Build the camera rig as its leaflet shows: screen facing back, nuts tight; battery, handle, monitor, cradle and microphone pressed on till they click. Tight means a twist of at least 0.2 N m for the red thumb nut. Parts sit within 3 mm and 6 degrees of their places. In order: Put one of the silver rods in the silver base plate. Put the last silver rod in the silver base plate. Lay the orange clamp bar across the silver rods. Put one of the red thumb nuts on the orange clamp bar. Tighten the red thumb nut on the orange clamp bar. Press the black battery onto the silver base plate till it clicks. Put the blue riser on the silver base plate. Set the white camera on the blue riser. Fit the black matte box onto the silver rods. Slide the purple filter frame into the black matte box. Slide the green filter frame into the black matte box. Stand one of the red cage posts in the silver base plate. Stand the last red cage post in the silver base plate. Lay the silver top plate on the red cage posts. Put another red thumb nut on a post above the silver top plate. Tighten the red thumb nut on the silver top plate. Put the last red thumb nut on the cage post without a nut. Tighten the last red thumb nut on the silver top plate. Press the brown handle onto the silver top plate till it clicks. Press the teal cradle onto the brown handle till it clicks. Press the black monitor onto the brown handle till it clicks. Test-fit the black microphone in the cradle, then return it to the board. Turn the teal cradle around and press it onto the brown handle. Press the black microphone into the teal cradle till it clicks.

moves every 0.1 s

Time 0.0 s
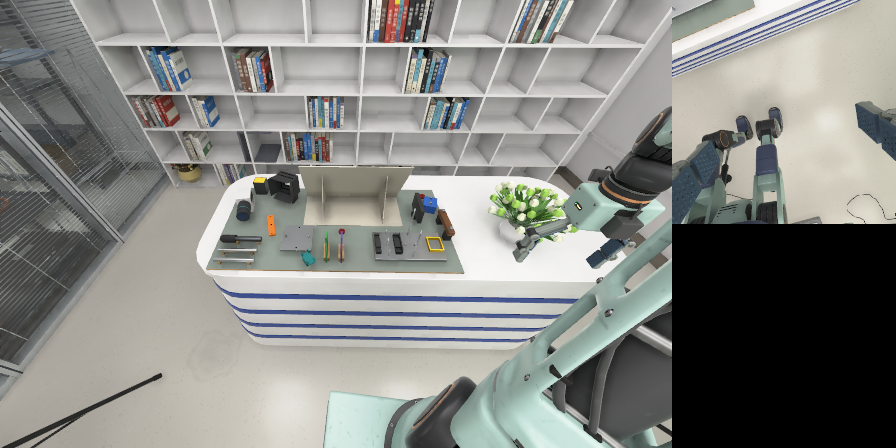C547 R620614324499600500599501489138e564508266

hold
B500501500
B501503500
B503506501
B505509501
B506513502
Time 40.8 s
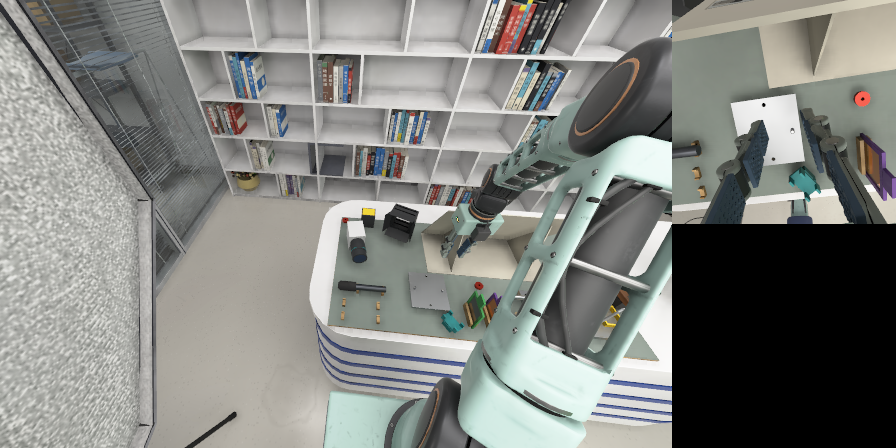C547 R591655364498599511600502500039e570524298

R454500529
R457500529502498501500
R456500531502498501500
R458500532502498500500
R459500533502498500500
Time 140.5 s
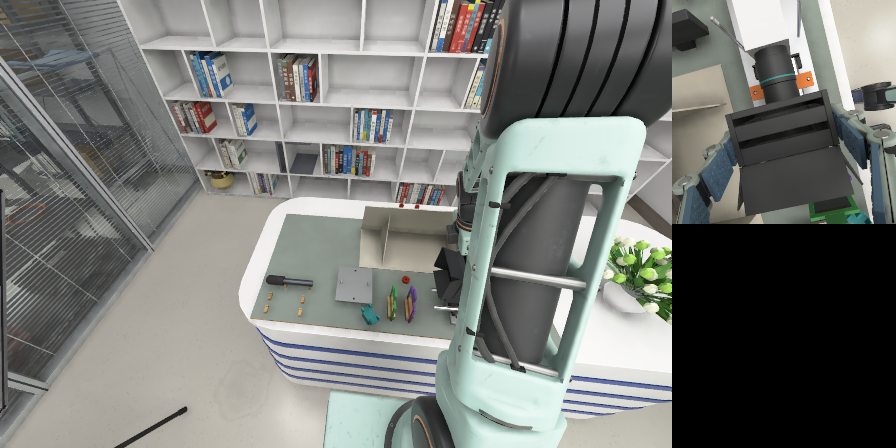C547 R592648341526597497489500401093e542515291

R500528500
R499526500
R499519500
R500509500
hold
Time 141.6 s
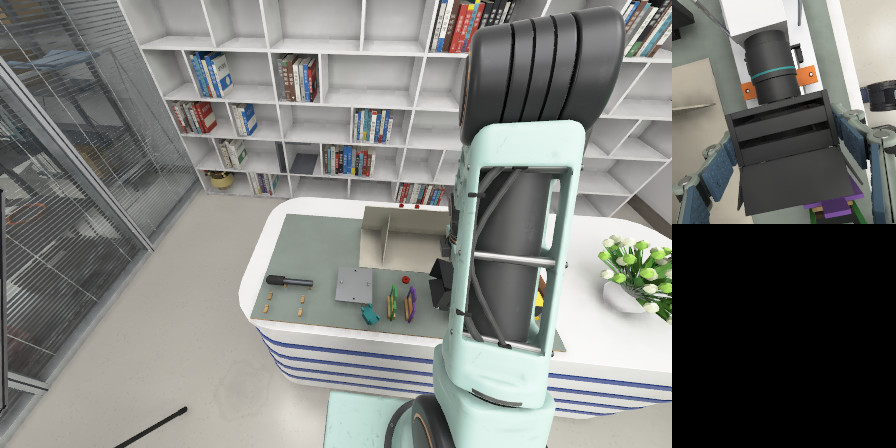C547 R592660341526597497489500401093e543521301

R499505500
R500505499
R500505500500500501500
R500505500
R500505500
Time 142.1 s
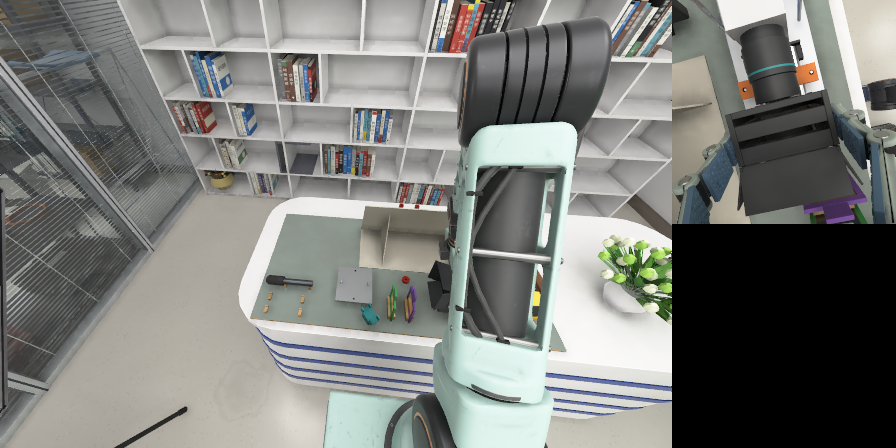C547 R592663341525597497489500401093e544522303

R500505500
R500505500
R500505500
hold
hold
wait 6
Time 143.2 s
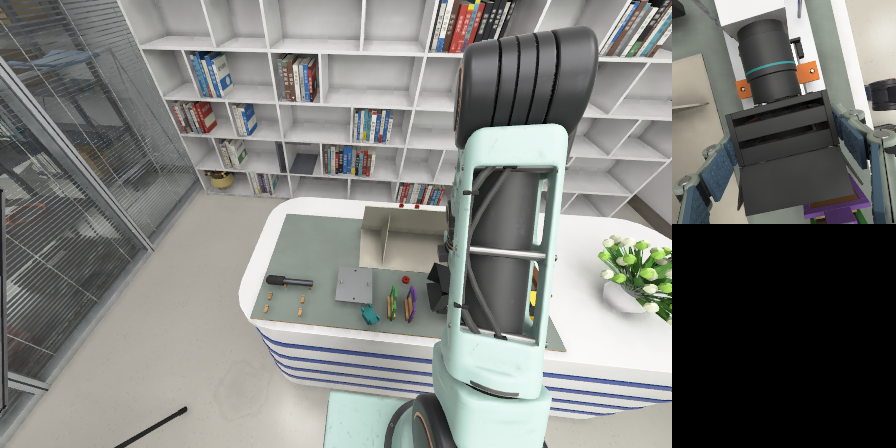C547 R592665341525597497489500401093e544524305

R500500500500500500514
R500500500500500500511
hold
hold
R500496500
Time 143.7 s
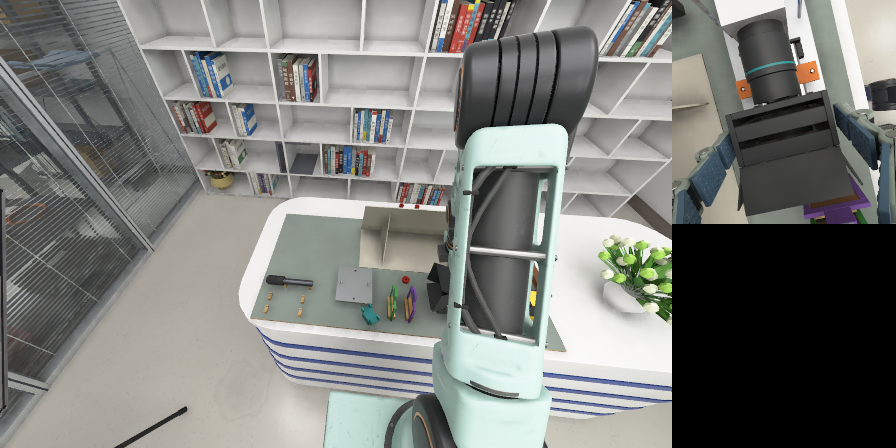C547 R592665341525597497489500401104e544524305

R500488500
R500478500
R500470500
R494466499500500502486
R485468497500500505500
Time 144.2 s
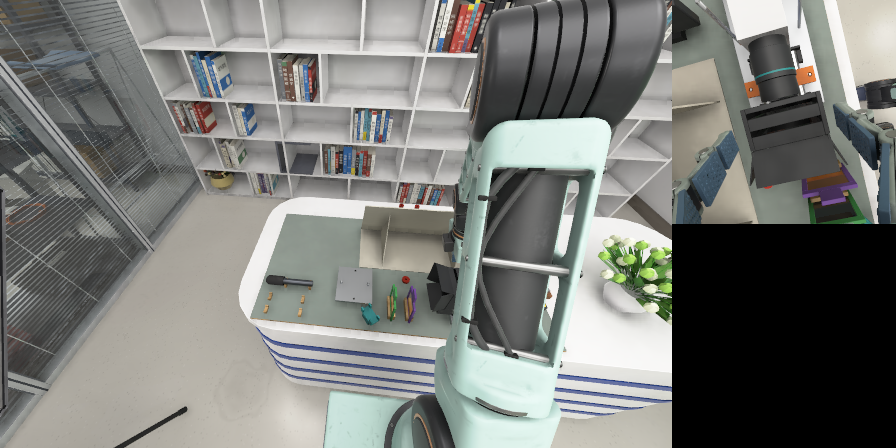C547 R591652341524597498490500401104e543517295

R473475495500500507476
R461486493500500507500
R454497492500501507481
R453507492500501508500
R460517493500500509479
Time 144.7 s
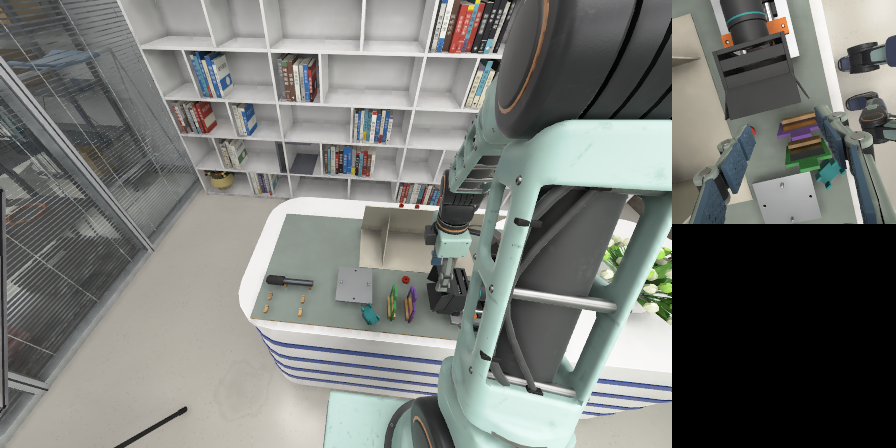C546 R570646337511599499489500401067e541511284

R471528495501500509500
R484531497501500508489
R494524499500500506500
R498514500
hold
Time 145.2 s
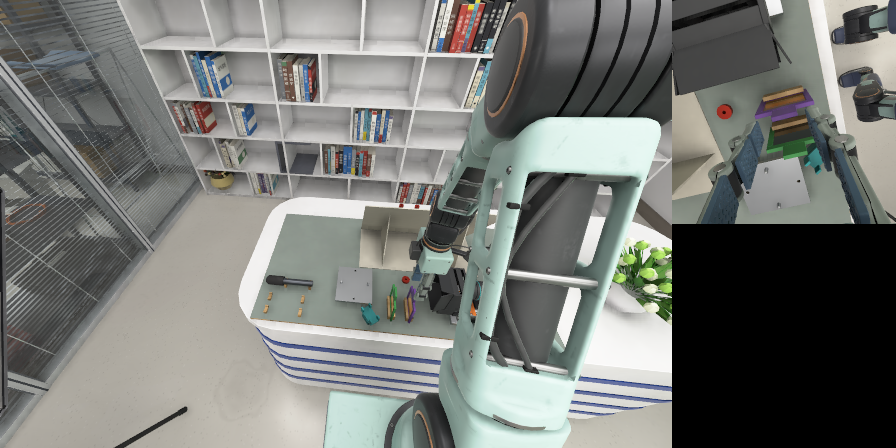C547 R561659336500600499489499401050e544515292

R500501500
hold
hold
R500507499
R501513499
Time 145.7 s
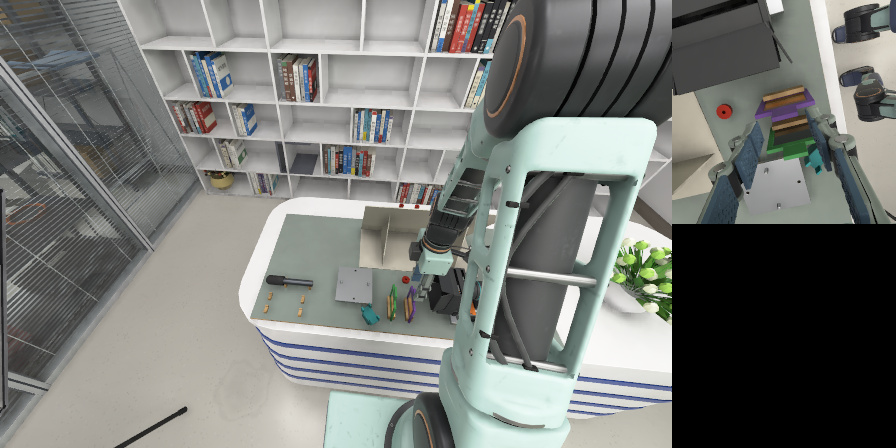C546 R562660336500600499489499401050e545516293

R501517500
R501519500
R500517499
R500513500
R500507500
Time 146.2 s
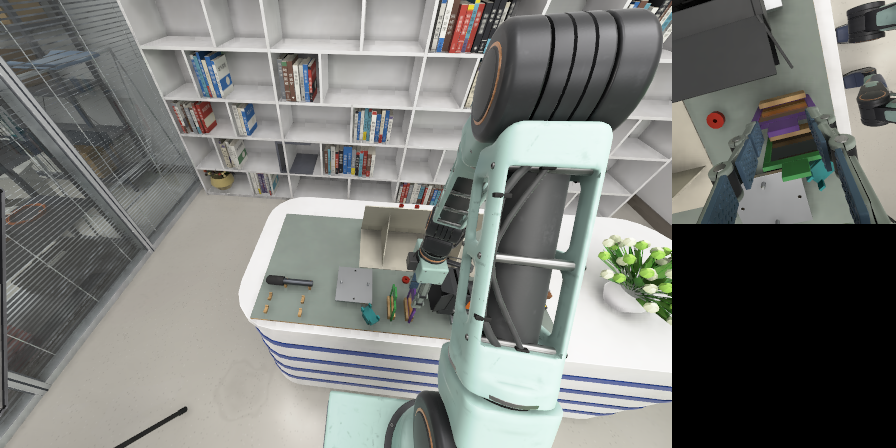C547 R562669335500600499489499401050e546521300

R500502500
hold
R500500500500500500469
hold
hold
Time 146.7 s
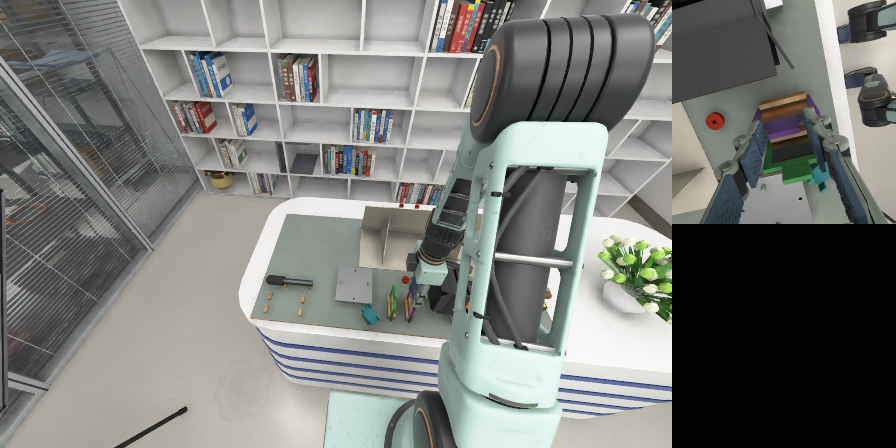C547 R562670335500600499489499401036e547521301

hold
hold
hold
hold
hold
R500491500
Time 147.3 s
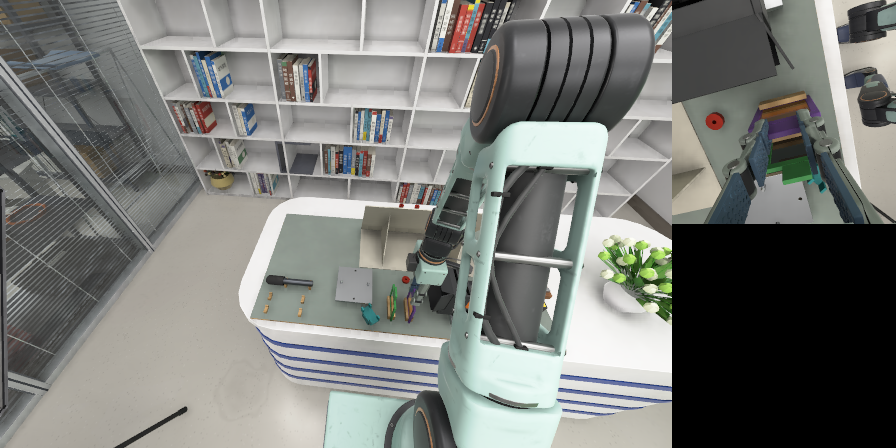C547 R562669335500600499489499401031e547521301

R500480500
R500468500
R501458500500500500500
R502452500501500500500
R505449500
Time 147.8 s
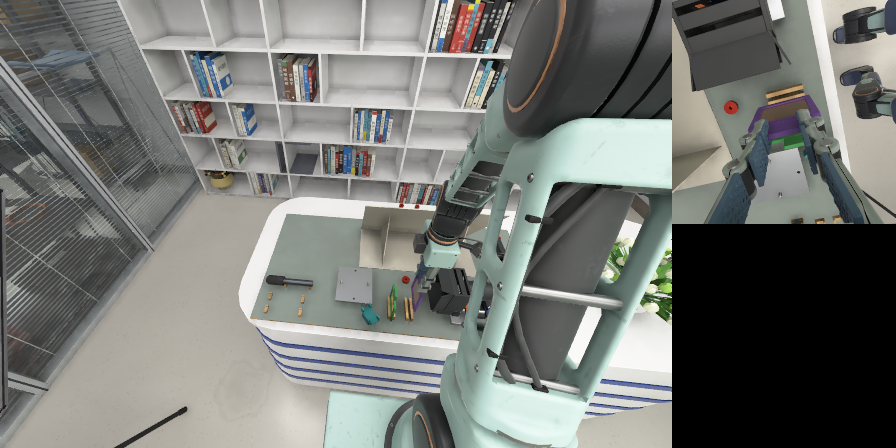C547 R562648336500600501489501401031e543512285

R509448501501500500500
R515450502501500500500
R524456502502500499500
R534463503502500499500
R544477504502500500500
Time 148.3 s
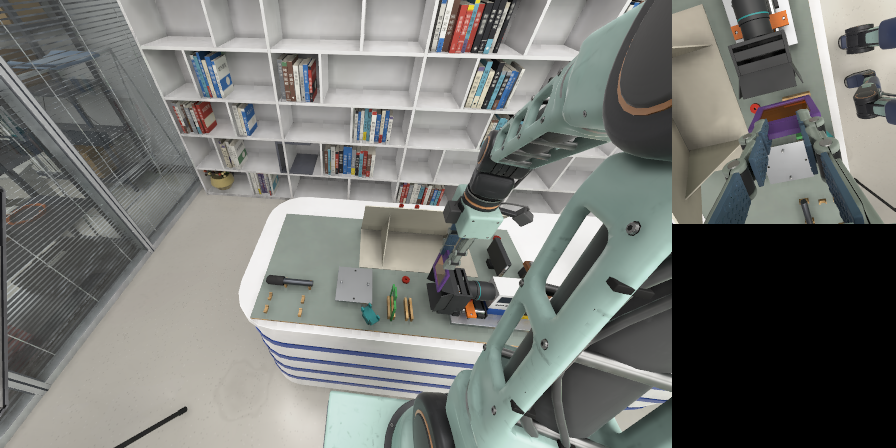C546 R575625337500600505489505401031e544506268

R551492505
R550505505501500499500
R544513505502500499500
R528516503
R514516501502500499500
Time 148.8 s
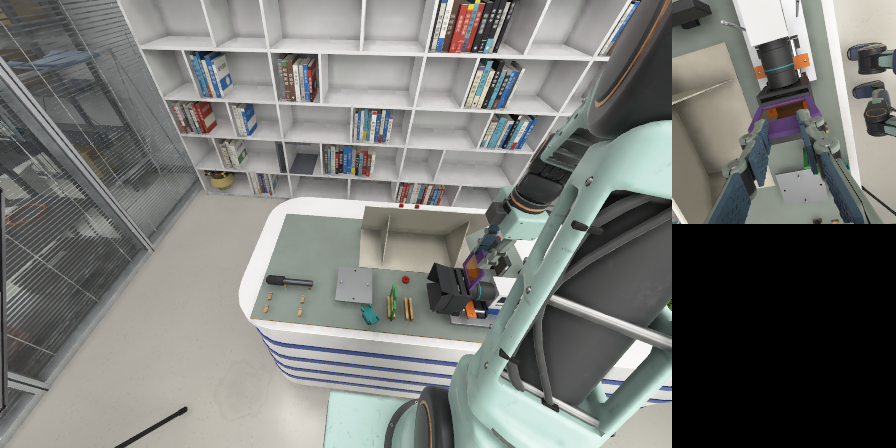C547 R596629339500600507489507401031e551509277

R504510500
hold
hold
hold
R500500500
R500502500
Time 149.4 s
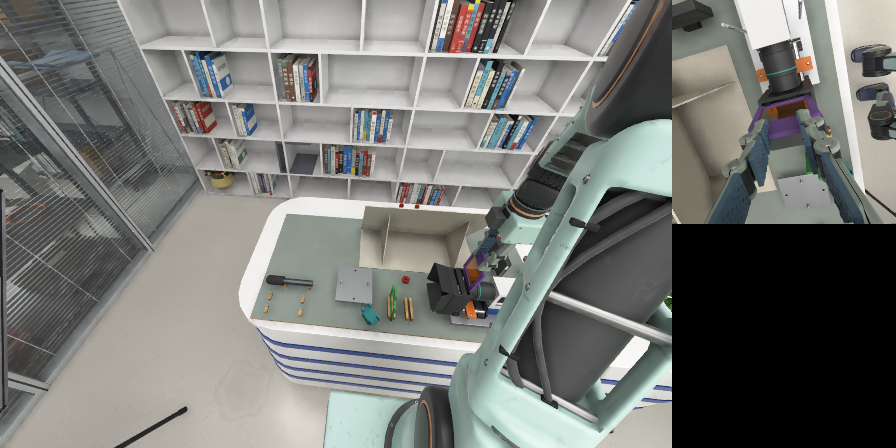C547 R597631339500600508489508401031e551509278

R499504501
R499506500
R499506499
R500505498
R500505498
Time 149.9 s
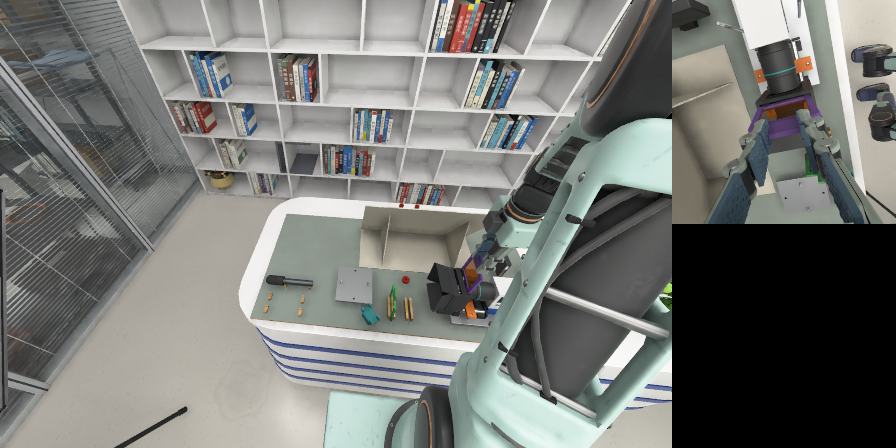C546 R596634338501600508489508401031e552510279

R500505498
R500500501
hold
hold
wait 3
R500499500
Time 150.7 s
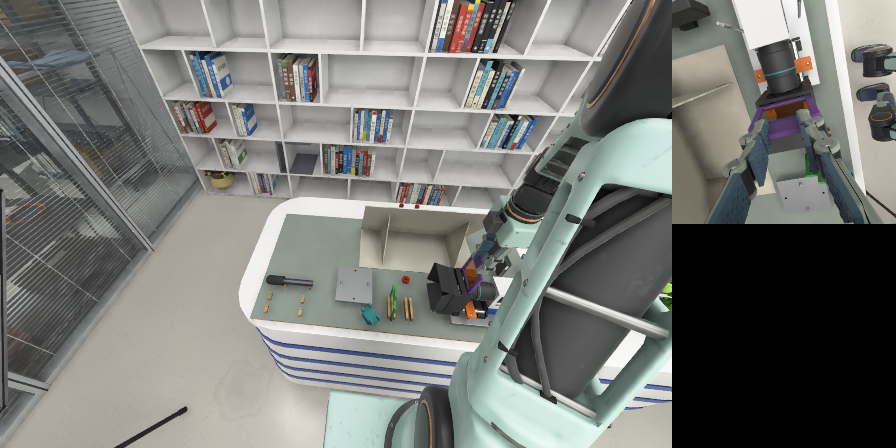C547 R596634338500600508489508401031e552510279

R499497501
R499496501
hold
R500502499
R500505498
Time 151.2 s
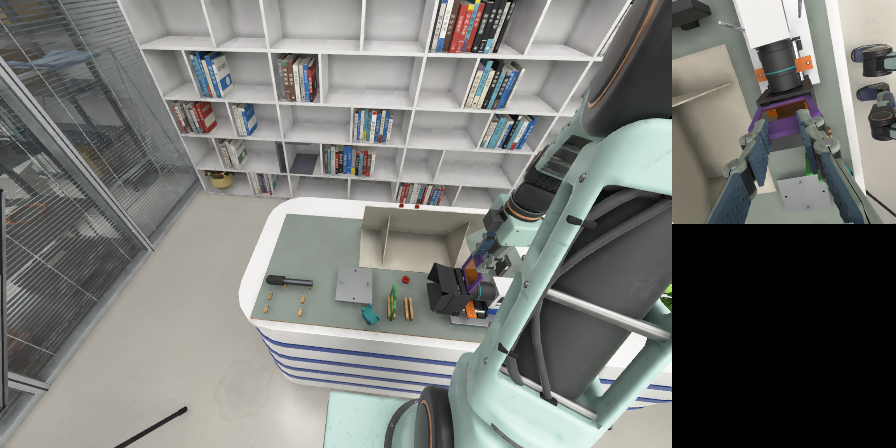C547 R596633339500600508489508401031e552510279

R500506498
R500500500
hold
hold
hold
hold
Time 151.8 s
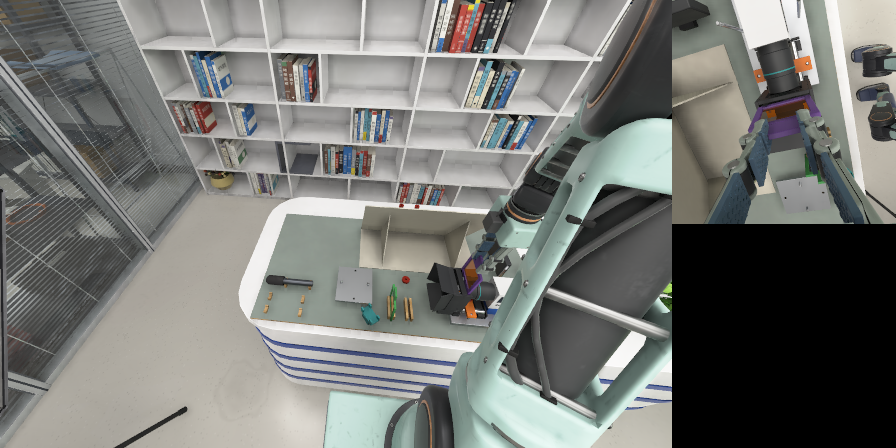C547 R596634338501600508489508401031e552510279

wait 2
R500499501
R500497503
hold
R500501500
R500504498
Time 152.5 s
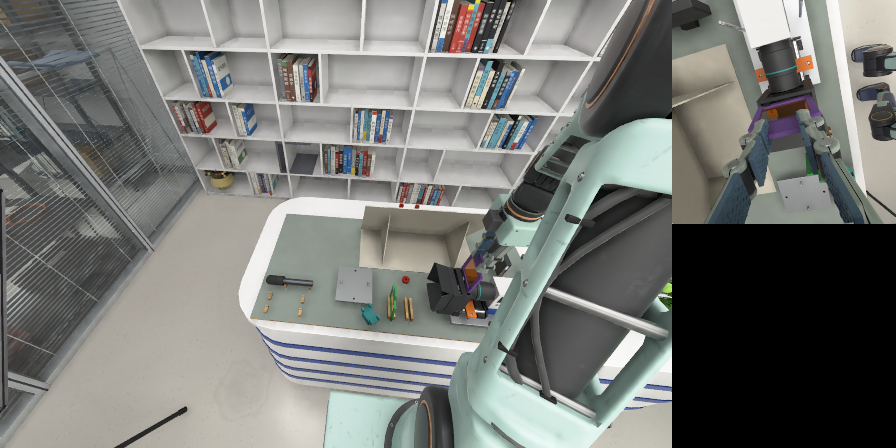C547 R596633339500600508489508401031e552510279

R500505498
R500505498
R500500501
hold
hold
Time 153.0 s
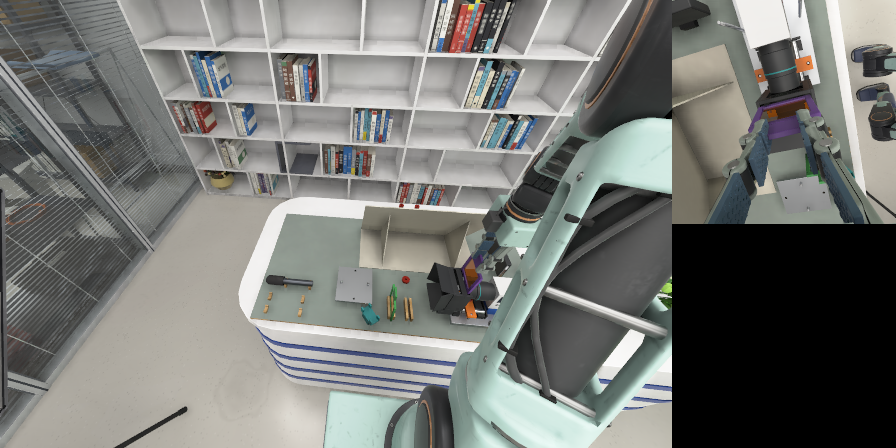C547 R596634339501600508489508401031e552510280

hold
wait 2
R500499501
R500497501
R500496501
R500499500
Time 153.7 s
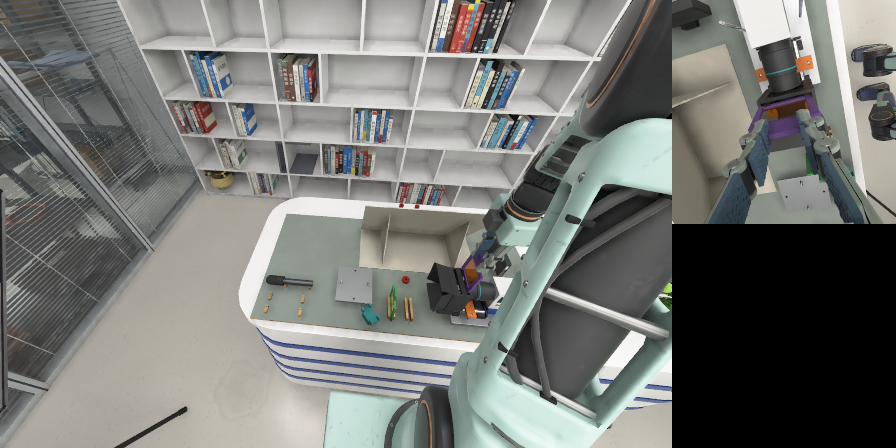C547 R596633339500600508489508401031e552510279

R500503499
R500506498
R500506498
R500500500
hold
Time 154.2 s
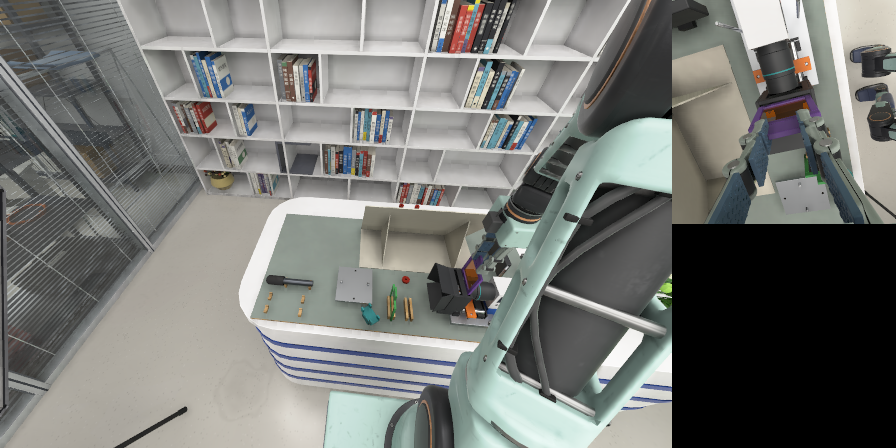C546 R596634339500600508489508401031e552510280

R500500501
hold
hold
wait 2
R499498501
R499495502
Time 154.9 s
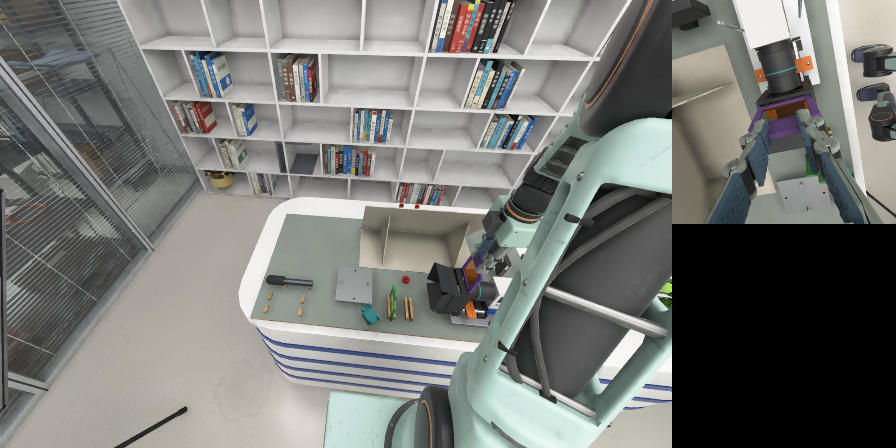C547 R596634339501600508489508401031e552510280

R500496502
R500501500
R500504499
R500505498
R500505498
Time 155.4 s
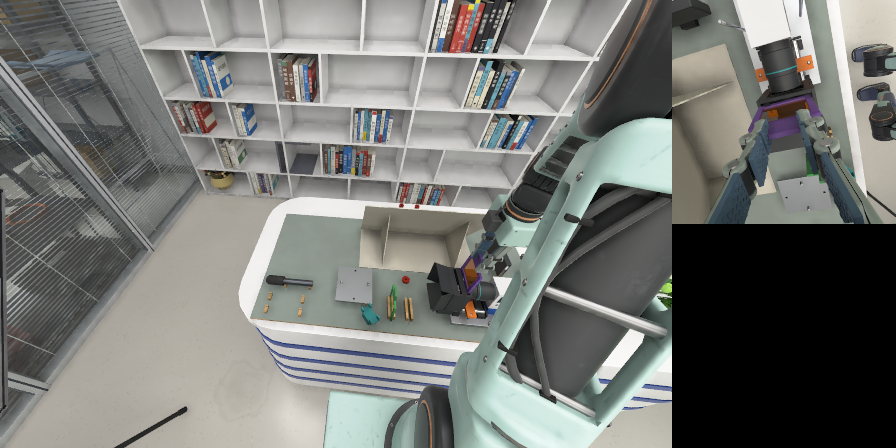C547 R596634339501600508489508401031e552510280

R500500500
hold
hold
hold
hold
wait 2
